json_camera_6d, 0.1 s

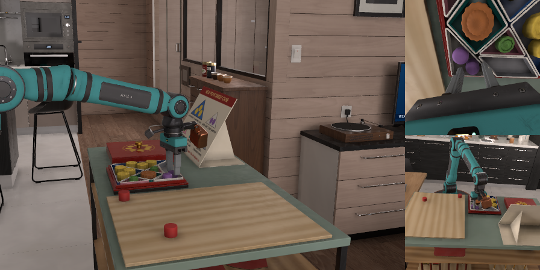R -101 119 1525, -1 97 23, -54 -20 82, 41. Camera 512, 1 -97 -23
{"arm": {"position": [-0.101, 0.119, 1.525], "rotation": [-0.844, 0.110, -0.525, -0.536, -0.197, 0.821], "gripper": 0.041}}

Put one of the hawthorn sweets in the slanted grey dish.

{"arm": {"position": [-0.101, 0.112, 1.523], "rotation": [-0.844, 0.111, -0.524, -0.536, -0.199, 0.821], "gripper": 0.041}}
